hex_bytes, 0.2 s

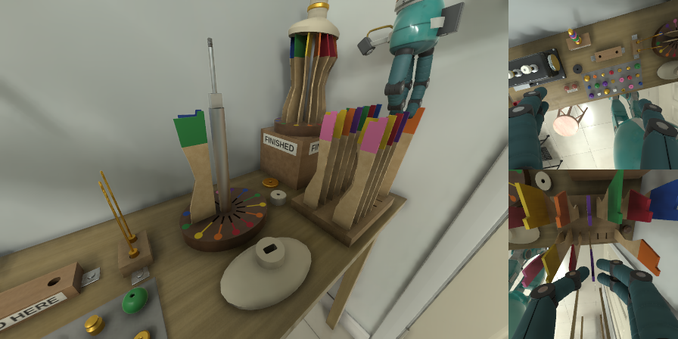R 263 44 321, 13 99 -8, 80 -6 59, 10, tips 0 -14 145, 12 13 147, -12 13 146. L -380 -72 24, 0 100 1, 95 0 33, 126, tips 0 75 145, 12 -74 147, -12 -74 147. Base. Head -19 27. Camera 1054, 0 45 89, 100 0 0

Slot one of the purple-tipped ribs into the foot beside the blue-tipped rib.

7FF7FB811800800800EC4800800800800800800800800800800800800800800800000800800800800800800800800800800800800800800
